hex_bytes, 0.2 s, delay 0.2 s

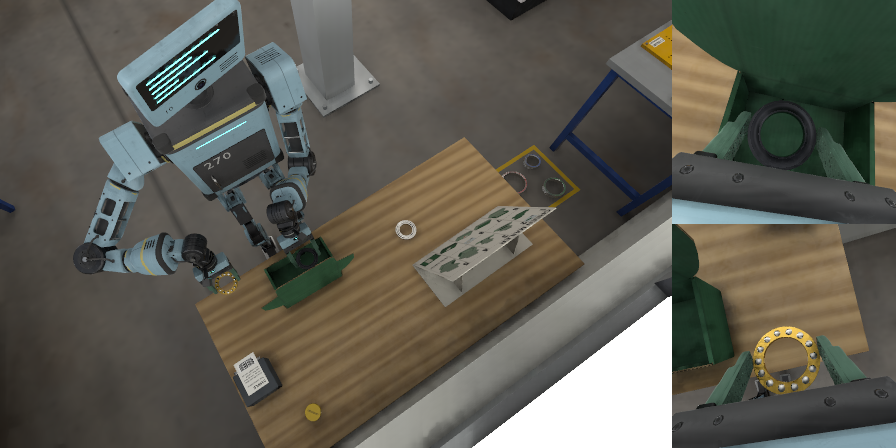R -478 1289 303, 19 93 -32, -86 0 -51, 78. L -199 1304 394, 32 80 -52, -86 1 -51, 79. Base. Camera 1435, -7 93 37, 100 7 0

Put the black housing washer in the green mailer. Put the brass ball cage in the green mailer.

80080080080080080063D76C7FE98A80080080064E800800800
